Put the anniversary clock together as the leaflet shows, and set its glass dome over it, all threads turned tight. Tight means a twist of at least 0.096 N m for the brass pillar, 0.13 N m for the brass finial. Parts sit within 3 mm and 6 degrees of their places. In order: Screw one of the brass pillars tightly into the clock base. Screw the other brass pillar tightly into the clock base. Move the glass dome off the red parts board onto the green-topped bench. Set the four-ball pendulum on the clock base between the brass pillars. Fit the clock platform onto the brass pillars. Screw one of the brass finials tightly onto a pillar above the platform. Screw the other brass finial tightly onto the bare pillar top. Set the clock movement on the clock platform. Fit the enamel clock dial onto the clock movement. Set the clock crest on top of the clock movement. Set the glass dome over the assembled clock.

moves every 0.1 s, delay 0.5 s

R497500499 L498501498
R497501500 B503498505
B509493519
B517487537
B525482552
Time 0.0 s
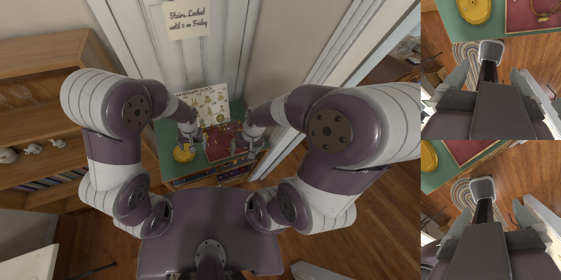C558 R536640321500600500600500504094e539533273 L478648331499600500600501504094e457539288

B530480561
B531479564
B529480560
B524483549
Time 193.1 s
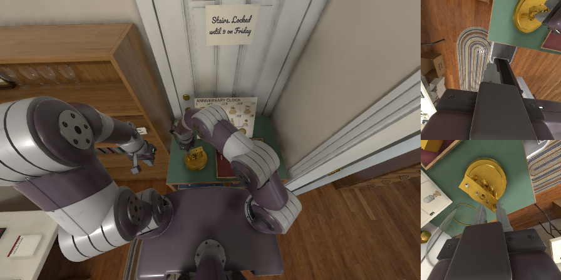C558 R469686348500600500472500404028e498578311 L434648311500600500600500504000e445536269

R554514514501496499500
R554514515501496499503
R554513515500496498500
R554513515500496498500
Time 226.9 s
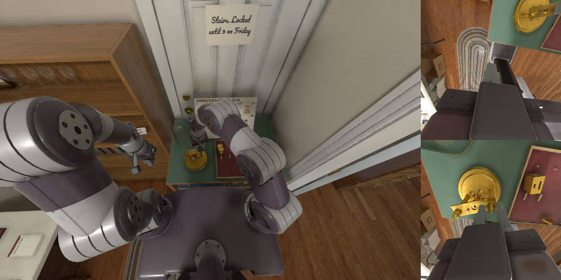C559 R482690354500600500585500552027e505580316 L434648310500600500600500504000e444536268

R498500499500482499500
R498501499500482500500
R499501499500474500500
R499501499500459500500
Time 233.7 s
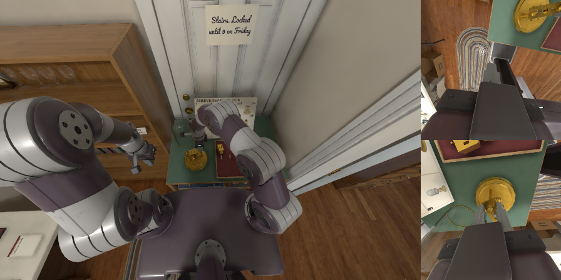C559 R482691354500600500533500405027e505580316 L434648310500600500600500504000e444536268

R499501499500445500500
R499501499500446500500
R499500499500445499500
R498500499500445499500
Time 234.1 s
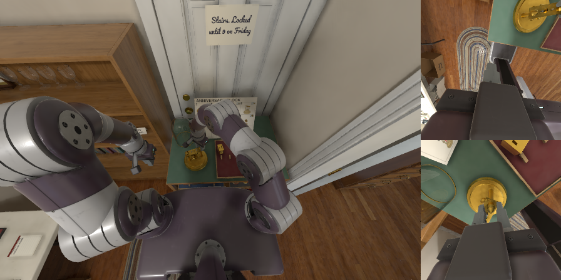C559 R482691354500600500586500450027e505580316 L434648310500600500600500504000e444536268

R498501499500445499500
R499501499500446499500
R499501499500446500500
R499500499500445500500
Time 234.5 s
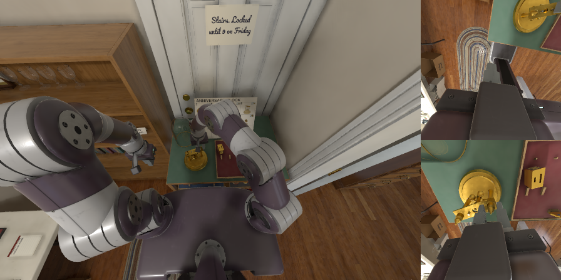C559 R482691354499600500596501529027e505580316 L434648310500600500600500504000e444536268

R499500499500445499500
R498501499500445499500
R498501499500445500500
R498501499500445500500
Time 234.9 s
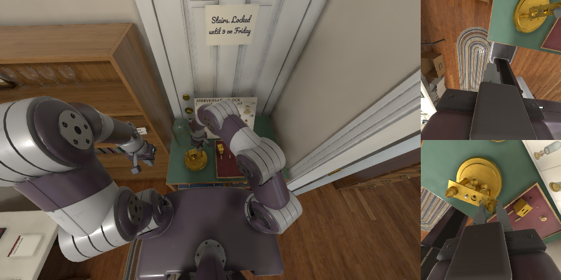C559 R482691354500600500545500589027e505580316 L434648310500600500600500504000e444536268

R499501499500445500500
R499501499500445500500
R499500499500446500500
R499500499501446500500
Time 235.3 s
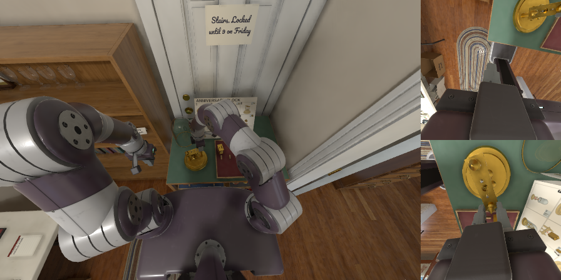C559 R482691354500600500466500594027e504580317 L434648310500600500600500504000e444536268

R498500499501449500500
R498501498500468499500
R499501499
R499501499500499500500
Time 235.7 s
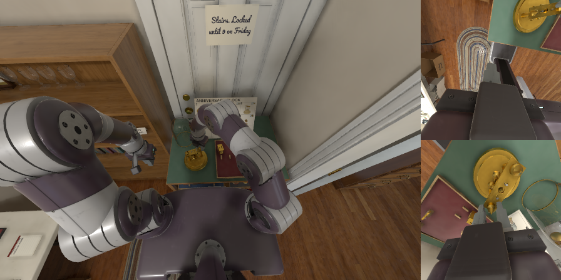C559 R482691354500600499404500530027e505580317 L434648310500600500600500504000e444536268

R499501499500500500481
R499501499500500500500
hold
hold
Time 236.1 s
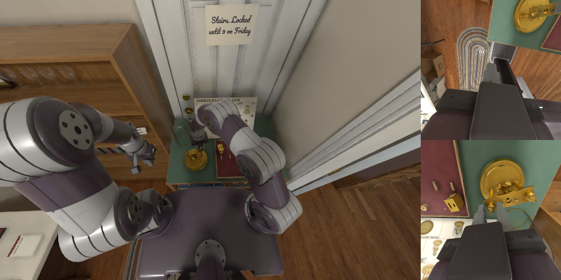C559 R482691354500600500404500472027e504580317 L434648310500600500600500504000e444536268

R499501499500504500500
R499501499500523500500
R499501499500544500500
R499501499500554500500
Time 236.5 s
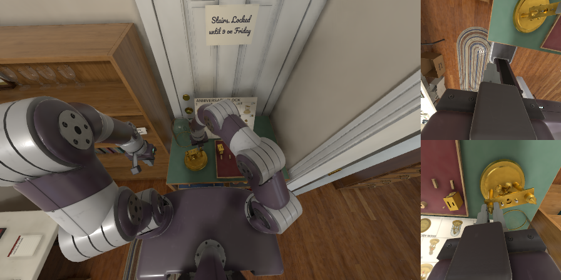C559 R482691354500600500404500471014e505580317 L434648310500600500600500504000e444536269

R499501499500556500500
R499501499500556500500
R499501499500555500500
R499501499500556500500
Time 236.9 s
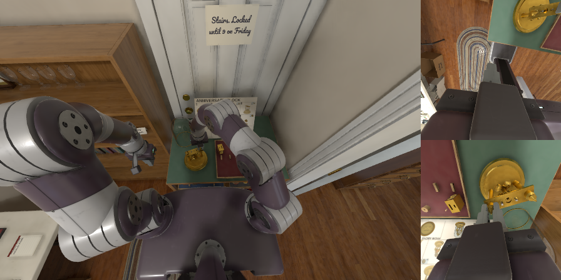C559 R482691354500600500400500494014e505580317 L434648310500600500600500504000e444536269

R499501499500556500500
R499501499500555500500
R499501499500556500500
R499501499500556500500
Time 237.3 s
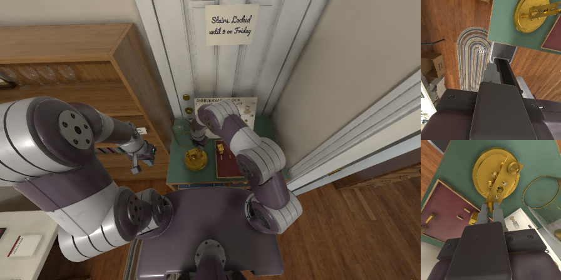C559 R482691354499600500428500570014e505580317 L434648310500600500600500504000e444536268

R499501499500556500500
R499501498500556500500
R499501498500556500500
R499501498500556500500
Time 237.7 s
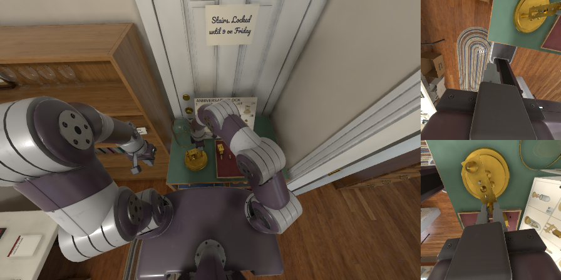C559 R482691354500600500492500600014e505580316 L434648310500600500600500504000e444536268

R499501498500556500500
R499501498500556500500
R499501498500556501500
R499501498500556501500
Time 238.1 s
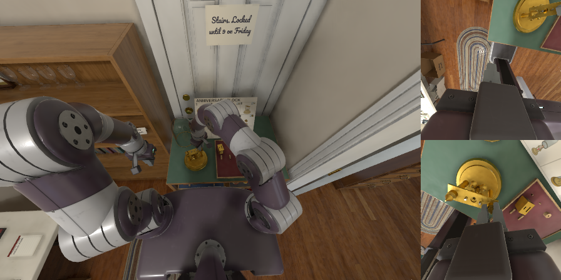C559 R482691354500600500569500573014e505580316 L434648310500600500600500504000e444536268

R499501498500556500500
R499501498500555500500
R498501498500555500500
R498501498500556500500
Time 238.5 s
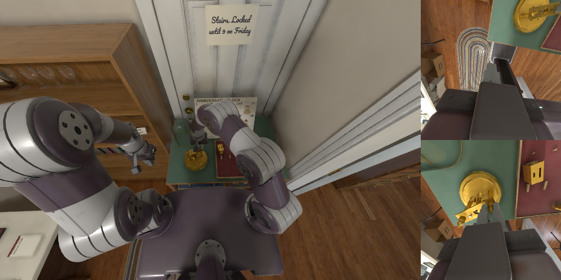C559 R482691354500600500600500498014e505580316 L434648310500600500600500504000e444536268

R498501499500556500500
R498501499500556501500
R498501499501552501500
R499501499500533500500
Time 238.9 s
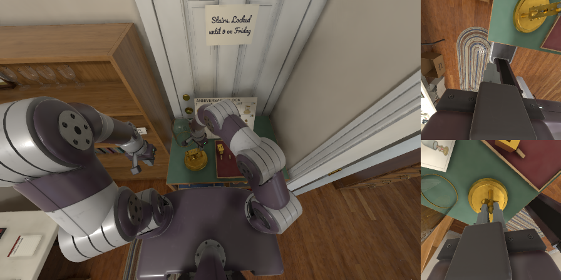C559 R482691354500600500558500419014e505580316 L434648310500600500600500504000e444536268

hold
R499501499500502500500
hold
hold
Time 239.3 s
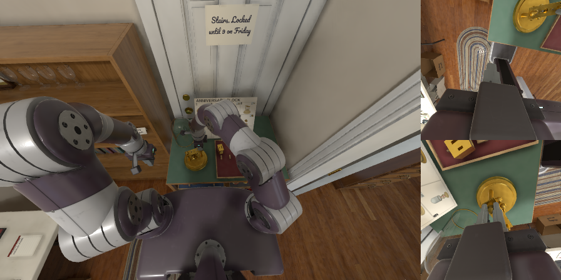C559 R482691354500600500489500401014e505580317 L434648310500600500600500504000e444536268

R498501499500500499513
hold
hold
R499501499
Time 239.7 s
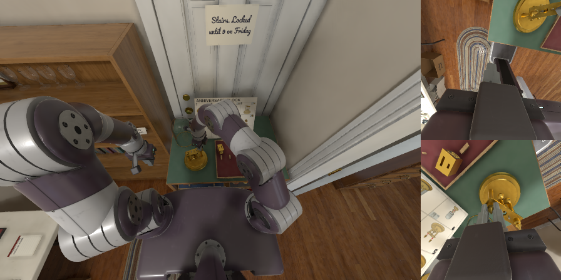C559 R482691354499600500461500408013e505580317 L434648310500600500600500504000e444536268

R499502499500499500500
R499506499500492500500
R498509499500483500500
R498507499500470500500
R499503499500459500500
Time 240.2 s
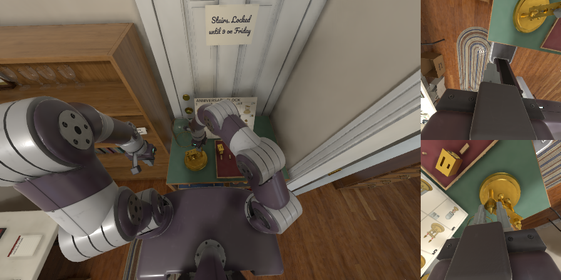C559 R482691354500600500461500408026e505580317 L434648310500600500600500504000e444536268

R499501499500454500500
R499500498500453500500
R499500498500453500500
R499501499500453500500
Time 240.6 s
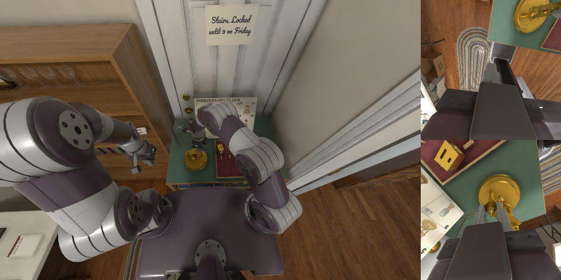C559 R482693354500600500485500401026e504582317 L434648310500600500600500504000e444536268

R498501499500454500500
R498501499500457500500
R499501499500473500500
R499501499500490499500
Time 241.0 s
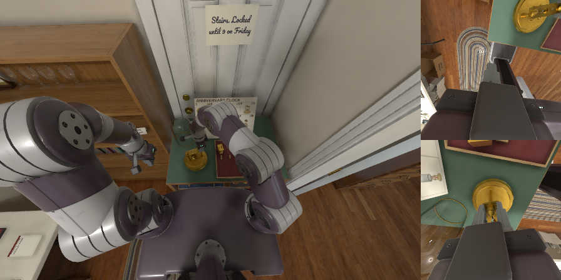C559 R482693354500600500544500410026e504582317 L434648310500600500600500504000e444536268

hold
R498500499500500500482
hold
R499501499
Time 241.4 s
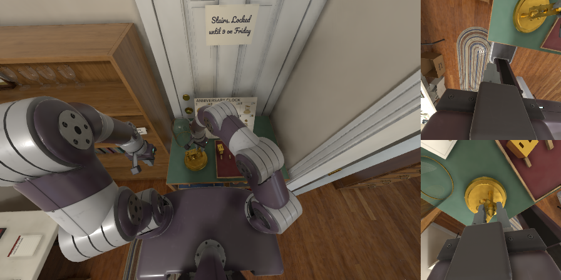C559 R482693354500600500590500457026e504582317 L434648310500600500600500504000e444536268

hold
R499501499500503500500
R499501499500515500500
R499501499500527500500
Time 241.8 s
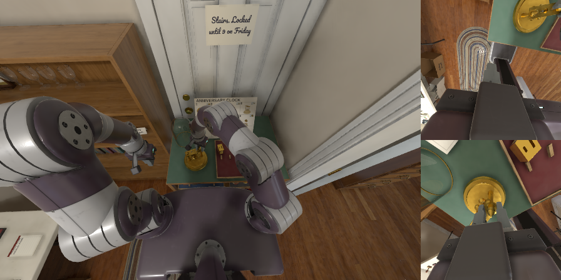C559 R482693354500600500591500458017e504582317 L434648310500600500600500504000e444536268

R499501499500533500500
R499501499500534500500
R499501499500534500500
R499501499500535500500
